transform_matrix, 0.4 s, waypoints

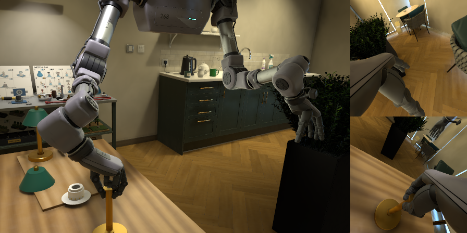R 456 -367 905, 2 2 -100, 10 99 3, 7, tips 15 35 124, 21 53 124, 5 59 125, -12 43 56, -28 40 51. L 534 282 1016, 19 -4 -98, 8 -100 6, 96, tips 15 12 123, 26 -105 124, 5 -106 125, -16 -106 122, -40 -102 103. Base. Camera 1093 -501 1303, -86 43 -27, 43 90 5
right matrix: -0.994 0.104 0.023 0.456 0.105 0.994 0.025 -0.367 -0.021 0.027 -0.999 0.905; gripper: 0.007; thumb: 0.015 0.035 0.124; index: 0.021 0.053 0.124; middle: 0.005 0.059 0.125; ring: -0.012 0.043 0.056; little: -0.028 0.040 0.051
left matrix: 0.979 0.083 0.187 0.534 0.091 -0.995 -0.039 0.282 0.183 0.055 -0.982 1.016; gripper: 0.096; thumb: 0.015 0.012 0.123; index: 0.026 -0.105 0.124; middle: 0.005 -0.106 0.125; ring: -0.016 -0.106 0.122; little: -0.040 -0.102 0.103
base: 0.000 0.000 0.000

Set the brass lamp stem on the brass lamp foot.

right matrix: -0.604 0.796 0.044 0.458 0.797 0.604 0.001 -0.363 -0.025 0.036 -0.999 0.904; gripper: 0.000; thumb: 0.016 0.054 0.117; index: 0.021 0.049 0.123; middle: 0.005 0.043 0.117
left matrix: 0.979 0.083 0.188 0.535 0.091 -0.995 -0.038 0.282 0.183 0.054 -0.982 1.017
